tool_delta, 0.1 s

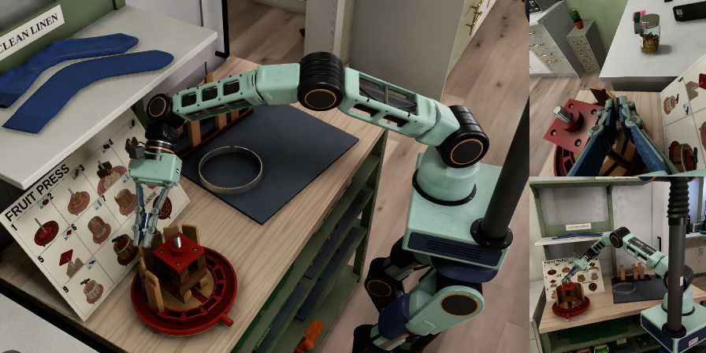R -258 935 812, -14 57 -81, -98 0 18, 7. Base. Camera 1108, 0 68 73, 100 0 0

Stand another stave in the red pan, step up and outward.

R496500503500500500495 B500500500
